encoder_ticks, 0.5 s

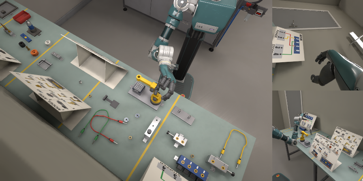R joints 38 13 -10 111 17 -57 -39, 684 -130 371, 87 -23 -44, 46 70 55, 46, tips 15 16 124, 24 77 126, 6 77 126, -10 40 66, -22 39 59. Torso joints 761. Base. Camera 1037 -130 1076, -43 -14 -89, -33 94 0
2481,2193,1940,3313,2239,1402,1606,46,15,16,124,24,77,126,6,77,126,-10,40,66,-22,39,59,761,0,0,2048

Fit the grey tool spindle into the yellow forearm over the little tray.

2655,2196,1867,3023,2321,1294,1632,47,15,16,124,24,77,126,6,77,126,-10,40,66,-22,39,59,760,0,0,2048
